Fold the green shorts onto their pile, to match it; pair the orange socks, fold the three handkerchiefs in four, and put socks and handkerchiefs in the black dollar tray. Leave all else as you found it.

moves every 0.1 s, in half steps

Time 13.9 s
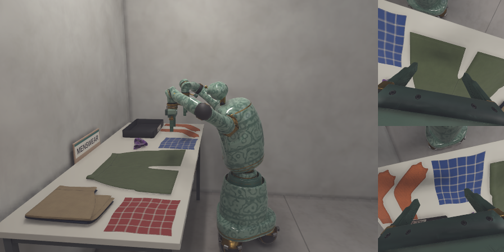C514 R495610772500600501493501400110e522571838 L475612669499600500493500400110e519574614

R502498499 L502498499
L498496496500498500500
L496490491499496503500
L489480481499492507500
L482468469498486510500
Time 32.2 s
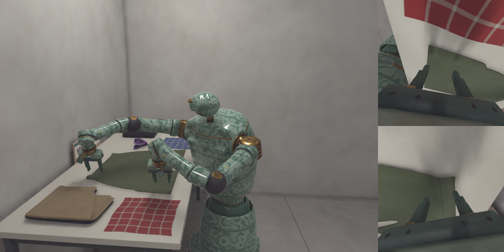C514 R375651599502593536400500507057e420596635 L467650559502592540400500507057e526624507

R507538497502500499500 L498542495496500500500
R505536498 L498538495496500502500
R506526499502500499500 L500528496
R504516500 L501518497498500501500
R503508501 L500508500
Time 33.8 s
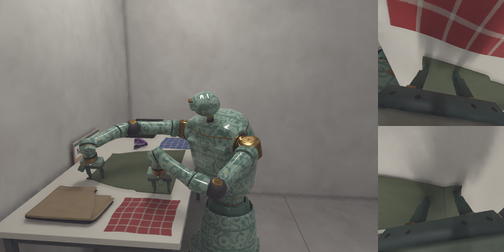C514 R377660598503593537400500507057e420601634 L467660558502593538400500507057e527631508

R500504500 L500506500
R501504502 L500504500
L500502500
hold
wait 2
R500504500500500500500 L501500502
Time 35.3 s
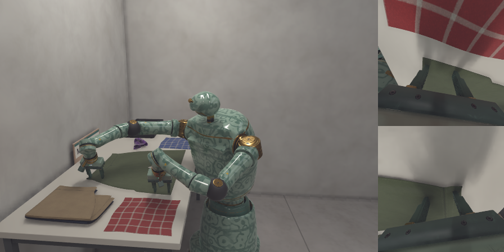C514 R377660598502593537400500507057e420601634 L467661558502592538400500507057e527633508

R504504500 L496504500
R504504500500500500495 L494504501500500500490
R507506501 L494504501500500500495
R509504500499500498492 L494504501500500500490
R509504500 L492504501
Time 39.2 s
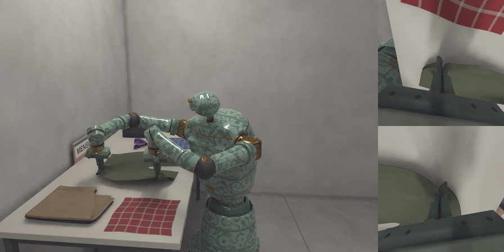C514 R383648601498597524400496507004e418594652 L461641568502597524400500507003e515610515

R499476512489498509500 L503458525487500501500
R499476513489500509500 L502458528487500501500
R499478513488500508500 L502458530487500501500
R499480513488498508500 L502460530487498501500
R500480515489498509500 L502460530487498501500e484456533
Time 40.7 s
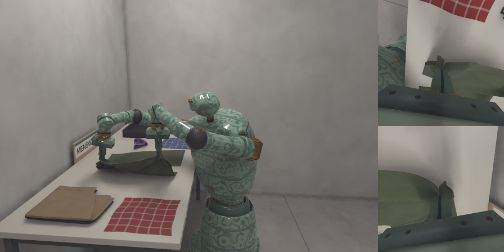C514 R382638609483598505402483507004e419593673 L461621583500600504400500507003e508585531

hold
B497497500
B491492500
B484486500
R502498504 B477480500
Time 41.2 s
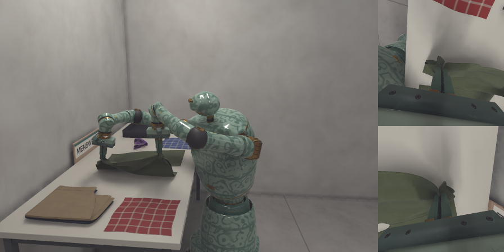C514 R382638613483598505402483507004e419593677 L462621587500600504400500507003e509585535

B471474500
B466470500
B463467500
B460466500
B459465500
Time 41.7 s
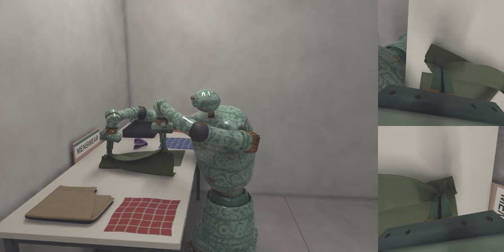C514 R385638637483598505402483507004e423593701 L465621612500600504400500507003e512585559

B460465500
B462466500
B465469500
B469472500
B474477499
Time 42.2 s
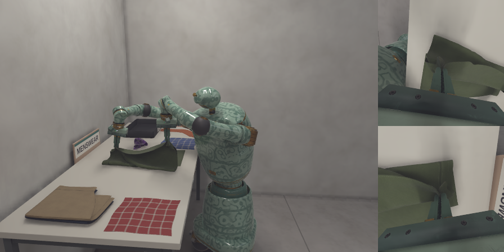C514 R389638663483598504402483507004e426593727 L469621637500600504400500507003e516585585

B480483499
B487489500
L501498497500500500500
hold
hold
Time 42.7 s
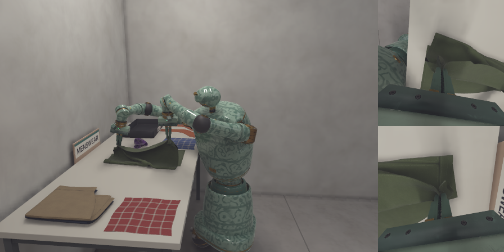C514 R390638670483598505402483507004e427593735 L469621645500600504400500507003e517585593

hold
hold
hold
hold
hold
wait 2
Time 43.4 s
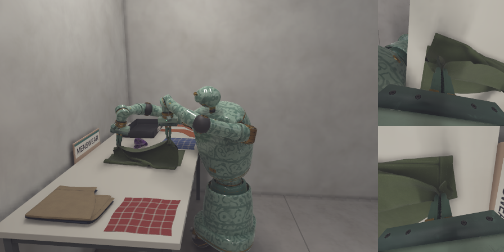C514 R390638670483598505402483507004e427593734 L469621645500600504400500507003e517585593

R500500500496500502500 L501498502
R500500500492498501500 L502498504498500501500
R501502502486496502500 L502498505496500502500
R501504502479496503500 L501498508497500503500
R500508500474496505500 L501498508497500503500
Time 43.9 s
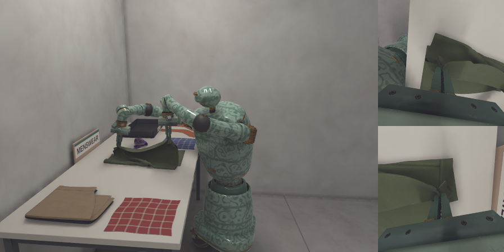C514 R390639670481598495402482506004e428596740 L469620646499600502400499507003e516585593

R499508498471494504500 L501498508495500504500
R500506500471494504500 L502498510495500504500
R500506500473494503500 L502498510495500504500
R500506500473494503500 L501498508
R500504500471494504500 L501498508496498502500
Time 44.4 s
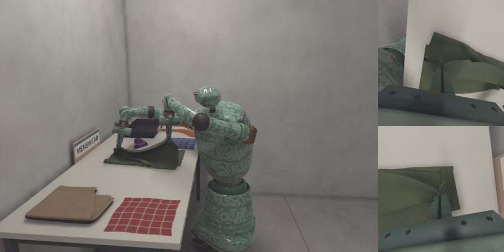C514 R389642670479593470402480506004e431603752 L469620648496600499400496507003e516583595

R500504500471496504500 L500498509495498502500
R501504502472496506500 L500496511495500504500
R501504502474494505500 L501496508495500504500
R499502503476494504500 L501498506497500503500
R498500501481496502500 L502498505497500503500
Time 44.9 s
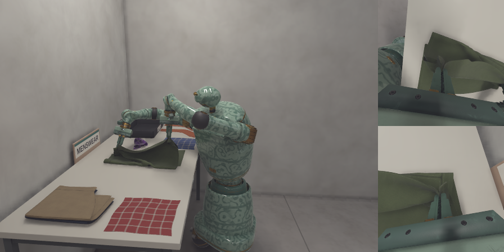C514 R389643670477582447403477506004e437608762 L469620650493600494400494507003e515582598

R500500500487498501500 L502498504
hold
R501500502
hold
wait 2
R502498499
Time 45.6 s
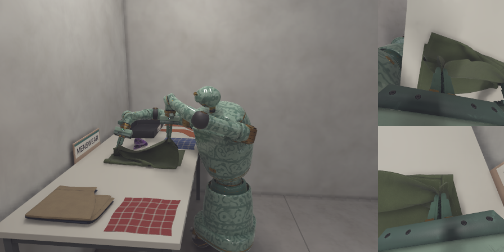C514 R389643670478579443403477507004e438608764 L469620651492600494401493507003e515581598

R501498497 L501498497 B499499500
R502498495 L500498496 B498498500
R500498496 L502498495 B498498500
R499498494 L501498493 B497498500
R500500489 L500500489 B496497500
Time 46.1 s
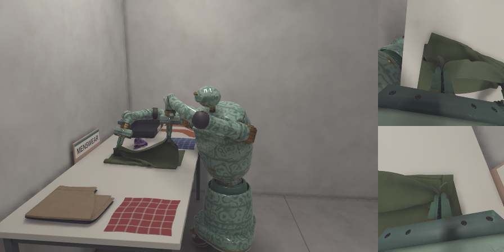C514 R389643670478579443403478507004e437608764 L469620650492600494400493507003e516581598

R500498489 L500500489 B495496500
R499498487 L500498489 B495495500
R500498485 L500498485 B495495500
R499498483 L499498483 B494494500
R498498481 L499498483 B493494500
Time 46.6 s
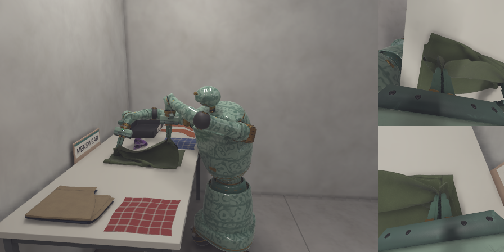C514 R389643670478579443403478507004e436608765 L469620650492600494400493507003e517582600

R498498481 L499498483 B492493500
R497498479 L499498478 B492493500
R498498477 L498498477 B491492500
R498498477 L497498475 B491492500
R498498477 L498498477 B490491500
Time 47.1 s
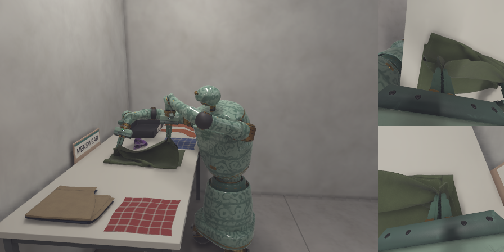C514 R389643670478579443403478507004e434608766 L469620650492600494400493507003e520583602

R497498473 L497498475 B490491500
R498498470 L497498473 B489491500
R498498470 L498498470 B489490500
R498498470 L498498470 B489490500
R496498471 L496498471 B488490500
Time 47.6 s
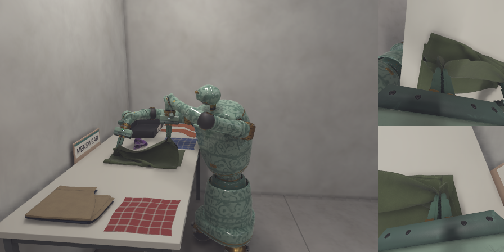C514 R389643670478579443403478507004e432608767 L469620651492600494400493507003e523584605

R497498469 L497498469 B488489500
R499498468 L499498468 B488489501
R497498469 L497498469e506516484 B487489500
R496500467 L496500467e505512487 B487489500
R496496467 L496498467e509508485 B487488500
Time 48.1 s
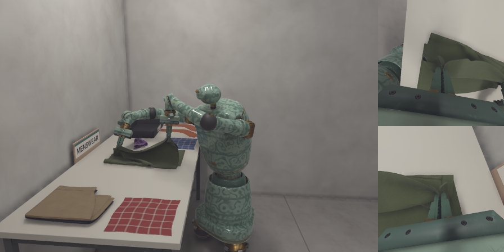C514 R389643670478579443403478507004e430608767 L469620650492600494400493507003e526587610

R496498467 L496498467 B487488500
R495500465 L495498465 B487488500
R497498464 L498496466 B487488500
R498498466 L498498466 B486488500
R496498467e496492467 L496498467 B486488500
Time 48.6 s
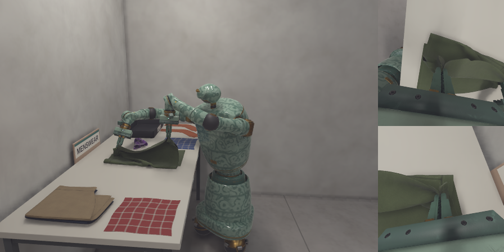C514 R389644670478579443403478507004e430608768 L469620650493600494400493507003e530588616

R496496467 L496498467 B487488500
R495496465 L496498467 B487489500
R496500467 L495500465 B487489500
R498498466 L498498466 B487489500
R497496469 L497496469 B488488501
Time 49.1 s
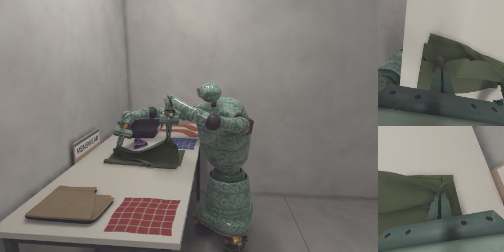C514 R389643669478579443403478507004e430607768 L469620650493600494400493507003e533590622

R497498469 L497498469 B488489500
R497498469 L497498469 B488489500
R497498469 L498498470 B488490500
R496496471499500503500 L498496470 B488490501
R496498471 L496498471 B489490500
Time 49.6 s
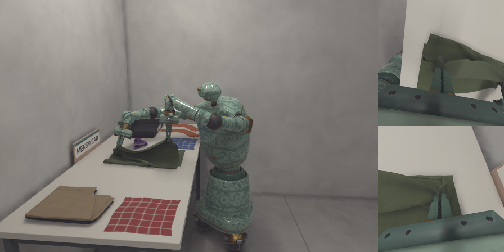C514 R389643669478579442403477506004e432607767 L469620650493600494400493506003e536591629

R498498472 L497498473 B489490500
R497498475 L497498475 B490491500
R498498477 L499498474 B490491500
R498496477 L498498477 B491492500
R496498477 L497498479 B491492500
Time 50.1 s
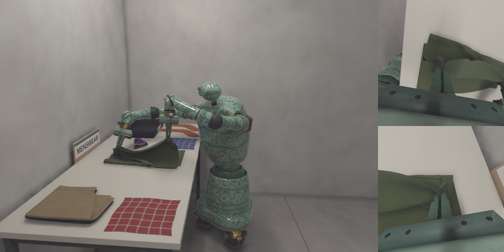C514 R389643669478579442403478506004e434607766 L469620650493600494400493506003e537592635

R499498478 L497498479 B492493500
R498498481 L500498480 B492493500
R497498484 L499498483e499510498 B493494500
R499496483 L500498485 B494494500
R498498486 L498498486 B495495500
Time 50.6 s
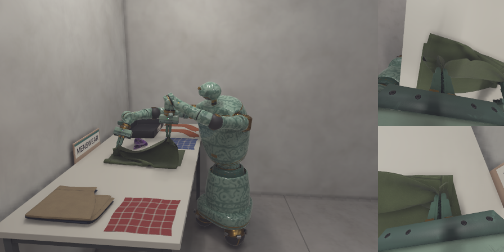C514 R389643669478579442403478506004e436607765 L469620650493600494400493506003e538594640

R499498487 L499498487 B495496500
R500498489 L500498491 B495496500
R500496491 L500498491 B496496500
R499498494 L499498494 B497497500
R500498496 L500498496 B498498500
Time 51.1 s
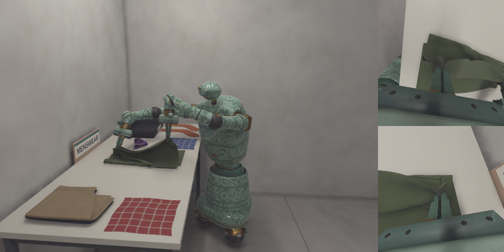C514 R389644670478579442403478506004e437607764 L469620651493600493400493506003e538594643

R500498496 L503498497
B499499500
R502498499 L500498500
hold
hold
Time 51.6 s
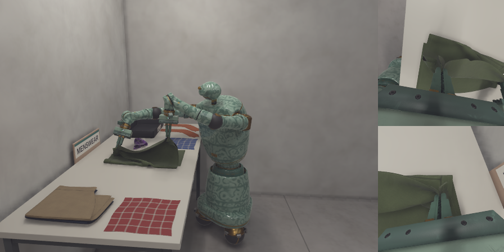C514 R389643670478579442403478507004e438607764 L469620650493600493400493506003e538594643

hold
L502498505498500501500
R501498502 L502498510
R502498504497500499500 L503498516494500501500e504486500
R502500505 L504500524492498501500e504482500
R502500505496500500500 L505502535488498503500e503484503
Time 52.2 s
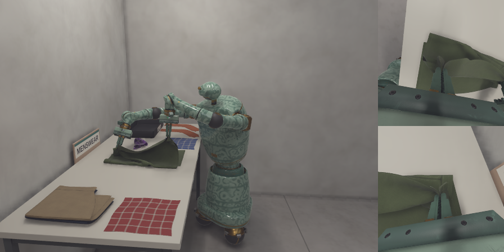C514 R389644670479578441403478507004e437608765 L469620654492599489400493506003e538592643

R502500505495500498500 L506502541486498504500e499486507
R503502507492498497500 L507504550484500503500e494486511
R502504510492498497500 L509508553482498504500e489488514
R500504511493500499500 L507510554479498503500e487484519
R504502509493500499500 L507512554477498504500
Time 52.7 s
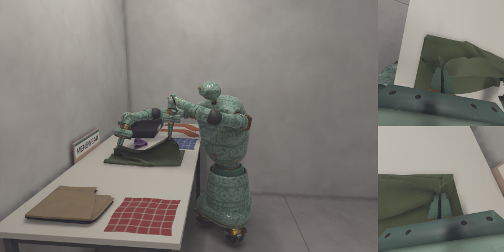C514 R389645672480575437402481507004e436610770 L471622666489596474401491506003e537588646

R504504509492498497500 L508512551478498505500
R504504509494498496500 L509516549480498505500
R502506510494498496500 L508516547480498505500
R502506510492500497500 L507516545479498503500
R504506509492500497500 L506520543482498504500
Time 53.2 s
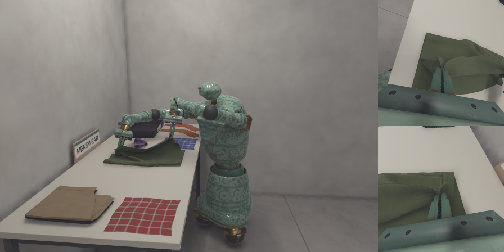C514 R390646674484571432402484507004e435613775 L472626679486588455401488507003e532583655

R504506509495500498500 L506524541485498505500
R504508509495498498500 L506528541486498504500
R502508510495498498500 L507532541486498502500
R501508513495500498500 L507538539485498505500
R505510511495500498500 L506542537485498505500
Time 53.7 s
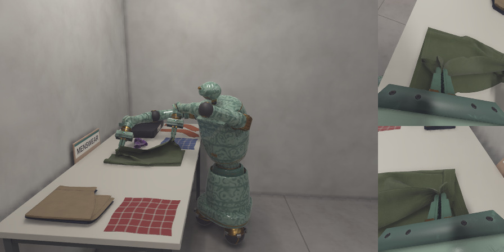C514 R390649677486568428401487507004e434616779 L473635690484580443401485507003e526581666

R504510509495500498500 L505546535486498504500e473516543
R502510510495500498500 L505548531486498504500e475518542
R504510509495498498500 L505546526488498503500e478520539
R504506509495498498500 L504538523490498502500
R503506507 L504530518493500503500
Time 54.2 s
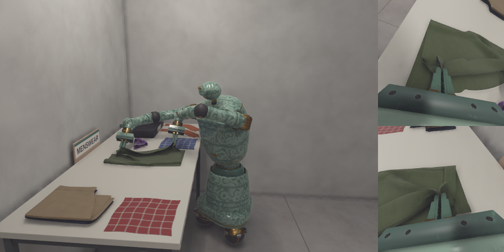C514 R391651679487565425401489507004e434619784 L474647698483573433402483506003e520585677

R502506504497500499500 L504526514493500503500e489518518
L504518509e490522511
R502500504 L502510505e494512507
Le498502505
R503500501 L501500502
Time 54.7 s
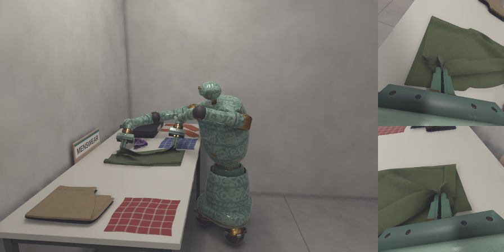C514 R391652680488564424401489507004e434620785 L474651700483570431402482507003e518589679

L501500502500500500500
hold
hold
hold
hold
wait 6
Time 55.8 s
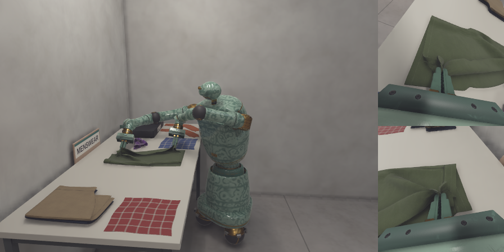C514 R391653679488564424401489507004e434620785 L474651700483570431402483507003e518589680

R500500500496500500500 L502502499496500502500
R497502499492500497500 L502504499494498501500
R497506497488500497500 L502506499492498501500
R497506497486500498500 L504508498490498502500
R497508497486500498500 L504510498489498500500e492514517
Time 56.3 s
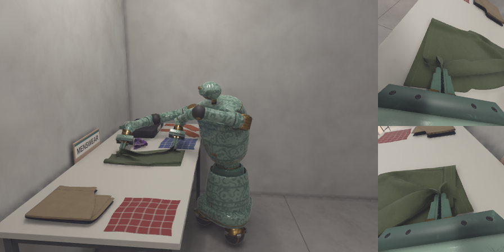C514 R391654679489557419401492507004e435624785 L475653700483565426402482507003e517589683

R497508497486498498500 L504510498489498500500e492522510
R497506497488498497500 L504510500492498501500e493526503
R497504497490500498500 L503506501494500501500e493532499
R497502499 L501502502496500500500
R500502500497500499500 L502502499
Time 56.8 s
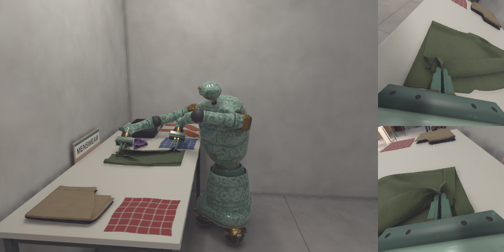C514 R390655678491550414400495507004e436629786 L475655700484560422402483507003e515595684

hold
hold
R497500499500500500510 L502500499500500500510
R496500500500500500515 L504498500500500500515
R493500499 L507498501
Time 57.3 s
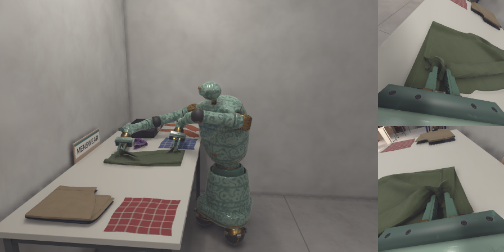C514 R389656678492549414400495507019e436629786 L476655699484560422402483507018e515595684

R491498500500500500512 L509496500500500500513
R490498502 L509498500
R488498503501502502513 L510498502500500500512
R487498501 L510498502
R489498500500500500506 L510498502500498500506
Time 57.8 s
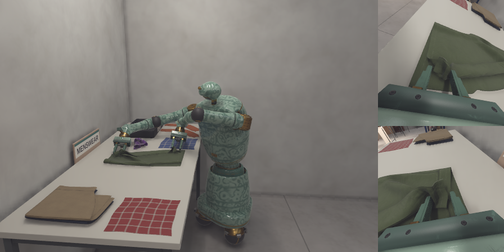C514 R386655678491550414400495508050e436629784 L478655700484560422402483507049e516593684

R492498501 L509498500
R494498501 L507498501500500500500
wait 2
L500498500
hold
R501498502
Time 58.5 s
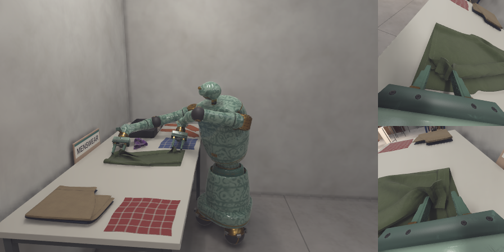C514 R385655678491549414400495507050e436629782 L479655700484560422402483507049e516592684

R500496504503500501500 L501496502502500499500
R501494508 L501492506504500500500
R502488514504500500500 L501486508508502499500
R503484521506500499500 L503482512512502497500
R503478527511500500500 L502476514515502495500e509482485
